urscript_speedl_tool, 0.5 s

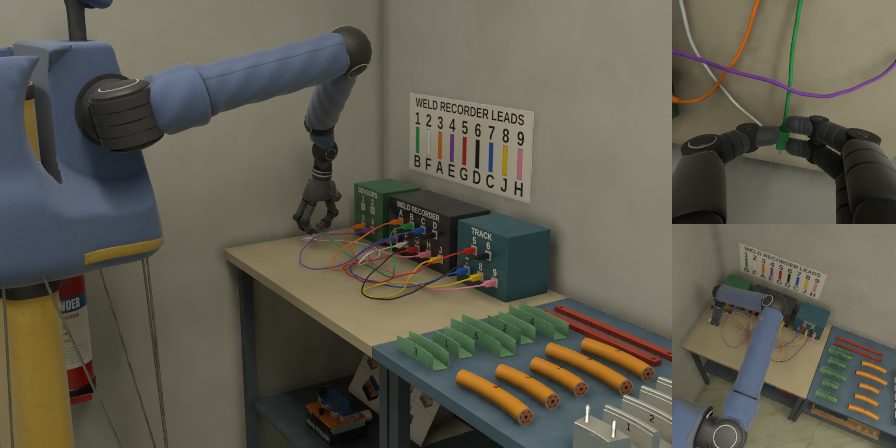R -76 688 2468, -14 98 17, -76 1 -65, 5, tips 0 -16 158, 15 10 159, -15 13 160. Base. Camera 739, 0 26 97, 100 2 0

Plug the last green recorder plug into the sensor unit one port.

speedl(in_tool([-0.009, -0.027, -0.065, 0.17, 0.00, 0.96]), a=5)
rq_move(255)
set_thumb([0.000, 0.000, 0.000])
set_index([0.000, 0.000, 0.000])
set_middle([0.000, 0.000, 0.000])
set_base([0.000, 0.000, 0.000])
